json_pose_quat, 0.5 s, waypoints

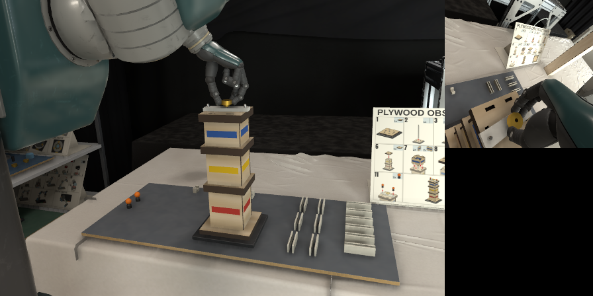R 476 -126 360, 0 0 -100, 57 -82 0, 20, tips 15 29 124, 24 63 125, 7 64 125, -10 43 56, -22 42 50. Base. Camera -336 -407 498, 90 33 -29, 33 -94 -5
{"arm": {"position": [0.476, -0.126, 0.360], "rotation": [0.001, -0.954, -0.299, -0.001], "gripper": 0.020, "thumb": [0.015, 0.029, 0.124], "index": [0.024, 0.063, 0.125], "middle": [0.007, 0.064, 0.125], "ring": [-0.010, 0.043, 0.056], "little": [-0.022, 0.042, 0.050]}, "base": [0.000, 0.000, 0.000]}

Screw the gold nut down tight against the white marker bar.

{"arm": {"position": [0.477, -0.126, 0.361], "rotation": [0.001, -0.898, -0.440, 0.000], "gripper": 0.023, "thumb": [0.015, 0.027, 0.124], "index": [0.024, 0.065, 0.125], "middle": [0.007, 0.066, 0.125], "little": [-0.021, 0.041, 0.051]}}
